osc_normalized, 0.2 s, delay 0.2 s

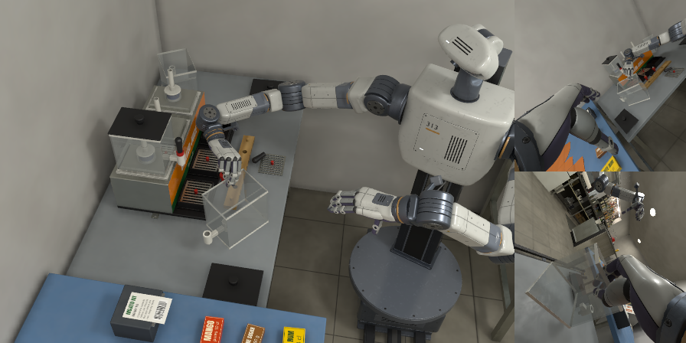R 444 -546 192, 54 30 -78, 17 87 45, 0, tips 14 39 124, 23 53 124, 3 54 126, -10 42 56, -22 41 51. L 573 -88 458, 0 -36 -93, 0 93 -36, 96, tips 15 12 123, 21 -106 124, 4 -106 125, -13 -107 122, -28 -104 102. Base. Camera 1433 153 1527, -59 -35 -73, -52 85 1

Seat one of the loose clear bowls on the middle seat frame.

[0.072, 0.009, -0.007, -0.004, 0.004, -0.218, 1.00, 0.000, 0.000, 0.000, 0.000, 0.000, 0.000, 0.000, 0.000, 0.000, -0.006, 0.005, -0.005, -0.002, 0.006, 0.000, 0.000, 0.000, 0.000, 0.000, 0.000, 0.000, -1.00, 0.000, 0.000, 0.000, 0.000, 0.000, 0.000, 0.000, 0.000, 0.000, 0.000, 0.000, 0.000, 0.000, 0.000, 0.000, 0.000, 0.000, 0.000]
